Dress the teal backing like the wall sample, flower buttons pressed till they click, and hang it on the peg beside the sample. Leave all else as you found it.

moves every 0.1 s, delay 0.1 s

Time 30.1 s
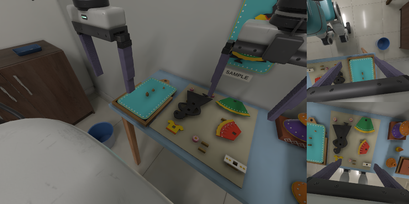C545 R554556304500600500580500440128e592501240 L471552323500600500420500560128e399496304 E537544

hold
R503500498
R508500494
R517500487
R527500480
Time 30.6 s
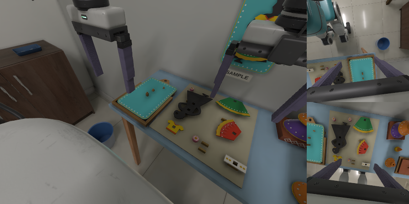C545 R556556303500600500580500440128e593501239 L471552323500600500420500560128e399496304 E537544

R533500475
R535500474
R528500479
R518500486
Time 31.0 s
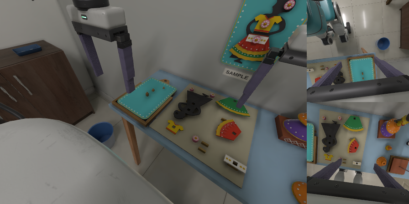C545 R571556292500600501580501440128e604503228 L471552323500600500420500560128e399496304 E537544

R509500492
R504500497
hold
hold
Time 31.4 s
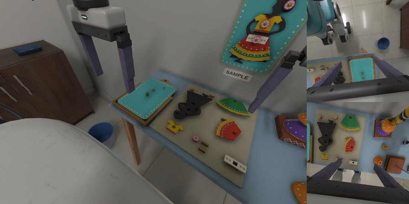C545 R574556289500600500580500440128e607504223 L471552323500600500420500560128e399496304 E537544

hold
B499500497
B498500488
B496500475
R501500499 L501500500 B495500462
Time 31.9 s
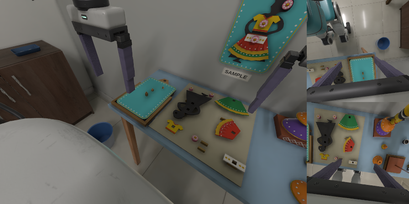C545 R574556289500600500580500440128e607504222 L471552323500600500420500560128e400496305 E537544

B493500451
B491501442
B490501435
B489501429
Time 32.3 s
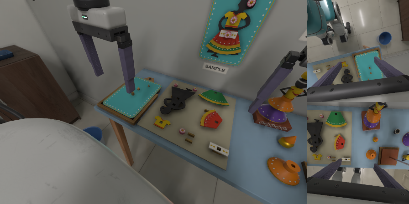C545 R574556289500600500580500440128e607504223 L471552323500600500420500560128e399496304 E537544

L501500500 B489500425
R501500499 B489501423
Re499496498 B489501424
B489501427
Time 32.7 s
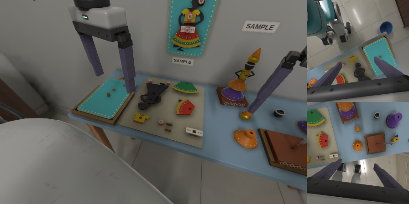C545 R575556289500600500580500440128e607504223 L471552324500600500420500560128e399495304 E537544

B489500432
B490500439
B492500447
R499500501 B494501457
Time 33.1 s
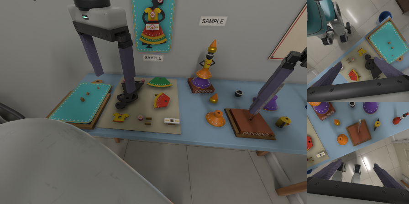C545 R575556289500600500580500440128e607503222 L471552324500600500420500560128e399495305 E537544

B496501469
R499500501 L499500500 B497500481
hold
L499500500
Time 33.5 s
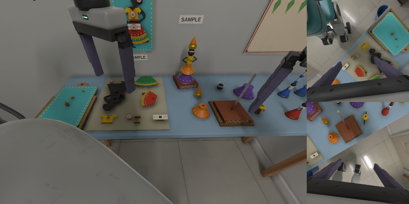C545 R574556289500600500580500440128e607503223 L471552323500600500420500560128e399496304 E537544

R499500501
hold
hold
hold
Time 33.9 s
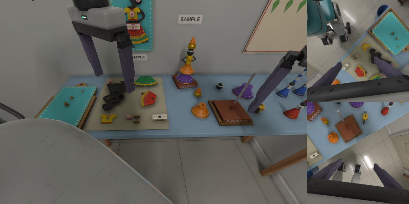C545 R574556289500600500580500440128e607503223 L471552323500600500420500560128e399496304 E537544

R500502500 L500502500
R500509500e500509500 L500509500e500509500
R500517500e500518500 L500517500e500518500
R500523500e500523500 L500523500e500523500
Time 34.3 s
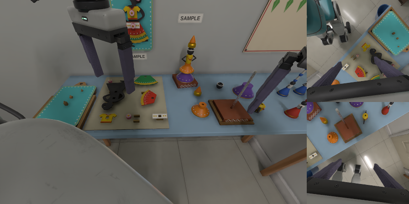C545 R574556289500600500580500440128e607502223 L471552323500600500420500560128e399495305 E537544

R500526500e501524500 L500526500e499524501
R500525500e501523500 L500525500e499523501
R500522500e500521500 L500522500e500521500
R500521500e500521500 L500521500e500520500
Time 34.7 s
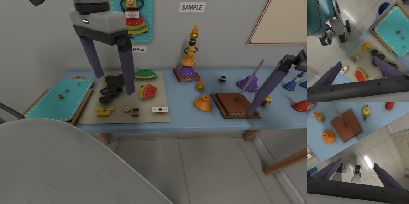C545 R574557289500600500580500440128e607503223 L471554323500600500420500560128e399496305 E537544

R500520500e500520500 L500520500e500520500
R500517500e499519500 L500518500e500519499
R500512500e498516500 L500512500e501516498
R500505500
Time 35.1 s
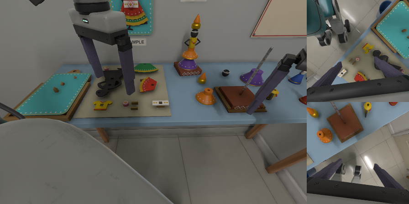C545 R574557289500600500580500440128e607503223 L471553323500600500420500560128e399495305 E537544

L500500500
hold
hold
hold
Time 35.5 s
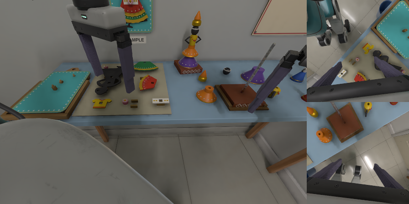C545 R574556289500600500580500440128e607503223 L471552323500600500420500560128e399496304 E537544

E500497
E499479
E498453
E497432
E497432
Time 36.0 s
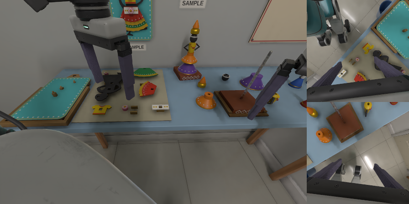C541 R574557289500600500580500441128e607505222 L470553323500600500420500560128e399497303 E537540

E498452
hold
hold
hold
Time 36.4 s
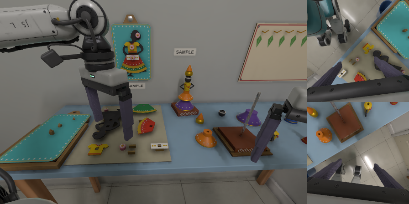C527 R574563287500600500581500441128e607510221 L470559321500600500419500559128e398503301 E536527

hold
hold
hold
L498501506500497500496
L495502513500493500486
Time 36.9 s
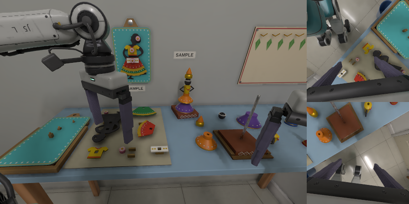C526 R574563287500600500581500441128e607510221 L470559321500600500419500559128e398503301 E536526

L489504524500486500500
L485505535500480500473
L482506543500476500500
L480507546500474501488
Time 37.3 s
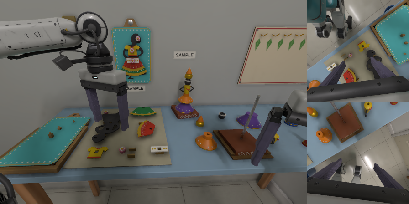C526 R574563287500600500581500441128e607510221 L465561333500600499407501538101e397505302 E536526

L479507548501473501500
L480508547501474500491
L483512542501477500500
L486516535501481501500
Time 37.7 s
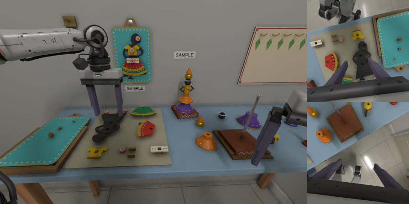C526 R574563287500600500581500441128e607510221 L457564351500600499400500504080e399506305 E536526

L492516521501489501500
L497514508501496500500
L500509501
L500503500501500500500
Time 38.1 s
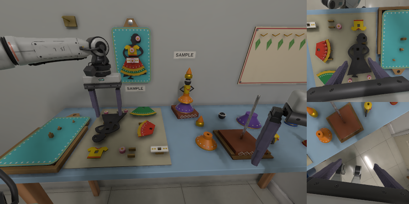C526 R574563287500600500581500441128e607510221 L453571361500600499401500485080e401508307 E536526

hold
hold
L500505500
L501511500
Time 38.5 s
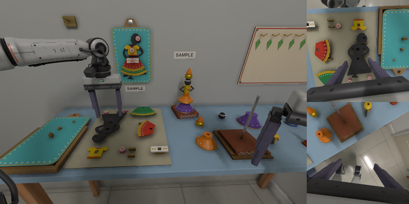C526 R574563287500600500581500441128e607510221 L453571361500600500401500485080e400508307 E536526

L500517500
L500520500501500500500
L500516500
L501510500
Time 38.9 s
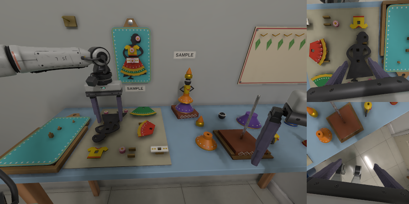C526 R574563287500600500581500441128e607510221 L453579361500600501401500485080e399511308 E536526

L500505500
L500502500
hold
L500500500500500500483
hold
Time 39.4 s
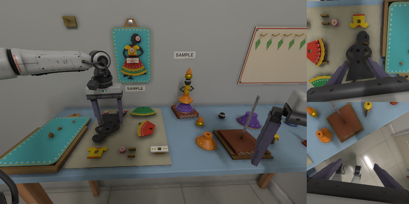C526 R574563287500600500581500441128e607510221 L453581361500600501401500485080e399512308 E536526

hold
hold
hold
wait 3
L500494500
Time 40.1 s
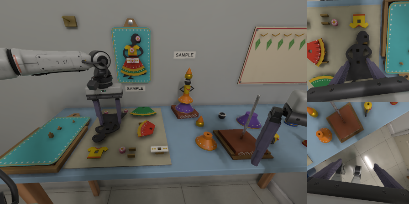C526 R574563287500600500581500441128e607510221 L453581361500600501401500485067e399512308 E536526

L500486500
L499474500500498500500
L496467498500494500500
L489470494500480500500
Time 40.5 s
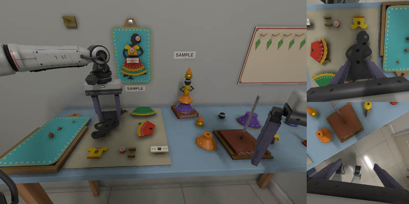C526 R574563287500600500581500441128e607510221 L453576361500600501401500485067e399509307 E536526

L482479491500466500500
L478489490499460500500
L477497489499458500500
L476500488500457500500
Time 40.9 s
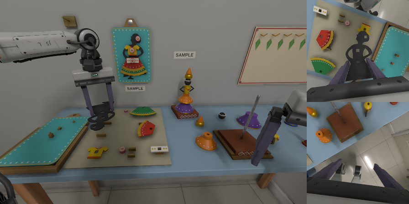C526 R574563287500600500581500441128e607510221 L446565358500600501417501444067e396507302 E536526

L476500489500456500500
L476500489500456500500
L476500489499456500500e491493477
L476500488499457500500e494489476
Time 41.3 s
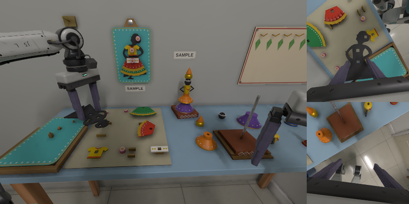C526 R574563287500600500581500441128e607510221 L436565353500600501468501405067e389509294 E536526

L476500489500457500500e495487475
L476500489500457501500
L477500489500456500500
L477500489500456500500
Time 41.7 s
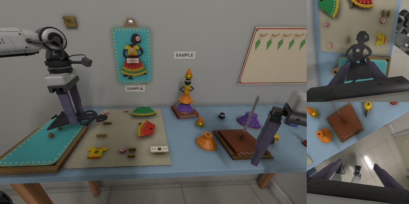C526 R574563287500600500581500441128e607510221 L425565348500600500533500405067e387504283 E536526

L477499488500457500500
L476499489500457500500e502490478
L476500489500457500500e496500482
L477502489499458500500e492508486
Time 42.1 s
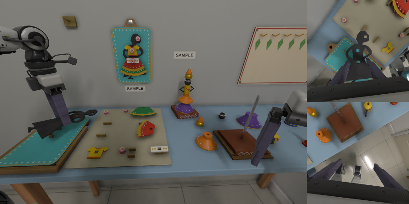C526 R574563287500600500581500441128e607510221 L416565343500600501579500439067e387499273 E536526

L478504490499460500500e492509487
L481510491500466501500e492510489
L486517493500474501500
L492518497500485501500
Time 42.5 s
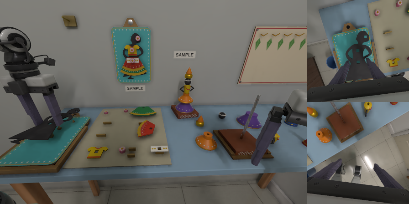C526 R574563287500600500581500441128e606510221 L406567339500600500600500501067e383503267 E536526

L497514499500494500500
L500508500
hold
hold
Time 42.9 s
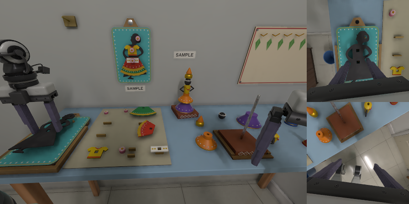C526 R574563287500600500581500441128e607510221 L404573338500600500599500515067e383503265 E536526

hold
L500501500
L500503500499500500500
L501505500
L501505500
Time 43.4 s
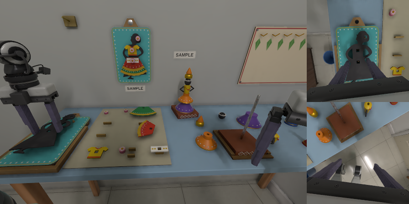C526 R574563287500600500581500441128e607510221 L404574338500600500599500515067e383504266 E536526

L500505500
L500505500
L500505500
L500505500
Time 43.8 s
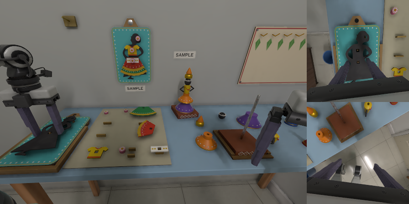C526 R574563287500600500581500441128e607510221 L404576338500600499599500515067e382504266 E536526

L500506500
L500506500
L500505500
L500505500
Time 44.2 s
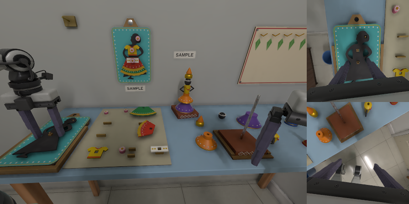C526 R574563287500600500581500441128e607510221 L404578338500600499599500515067e382504266 E536526

L500504500
hold
hold
L500500500500500500510
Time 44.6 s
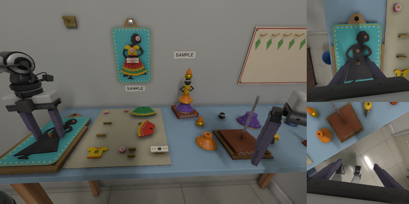C526 R574563287500600500581500441128e607510221 L404580338500600499599500515067e382505267 E536526

L500500500500500500509
hold
hold
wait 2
L500497500
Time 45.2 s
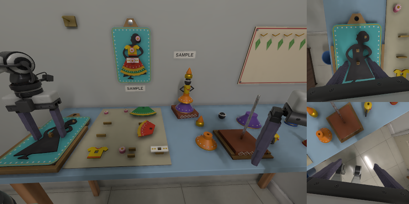C526 R574563287500600500581500441128e607510221 L404580338500600499599500515076e382505266 E536526

L500490500
L501479501
L504467502500498500500
L515467508500492500504
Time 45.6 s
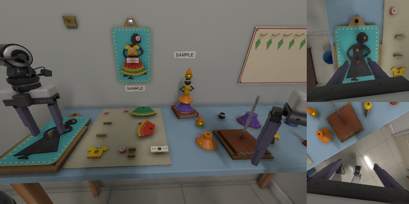C526 R574563287500600500581500441128e607510221 L404573338500600499599500515076e382504266 E536526

L531477517500484500500
L543490524499479500507
L548497527500477500500
L549500527501476499504
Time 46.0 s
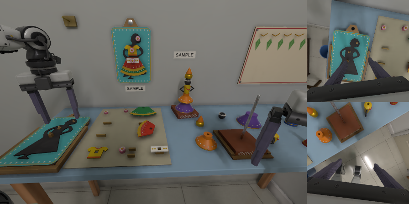C526 R574563287500600500581500441128e606510221 L418565346500600499592501539083e388498275 E536526

L549500527501475499500
L548500528501475500503e530490535
L549500528501475500500e530496536
L549500528501476499504e532498535
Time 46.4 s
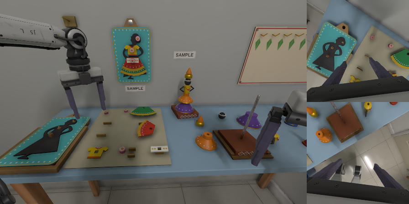C526 R574563287500600500581500441128e606510221 L440565357499600499572501570090e401492291 E536526

L549500528501476499500e533501534
L549500528501475499503e532507534
L548500528501475499500e534510533
L548500528502476499504e537512531
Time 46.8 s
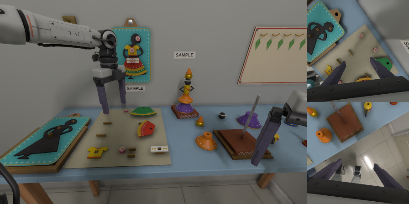C526 R574563287500600500581500441128e606510221 L458565367499600499546501589097e416492306 E536526

L549500528502476499500e540514529
L547502527501477499500e540517527
L542506525501479500500e538521525
L530511518501484500500e527519518
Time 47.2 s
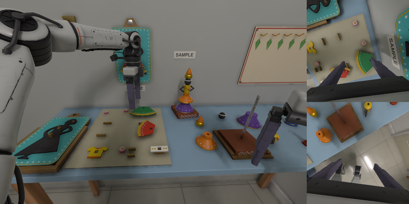C526 R574563287500600500581500441128e606510221 L481566380500600500508501600101e434498319 E536526

L515515509501492499500
L504512503501498499503
hold
hold
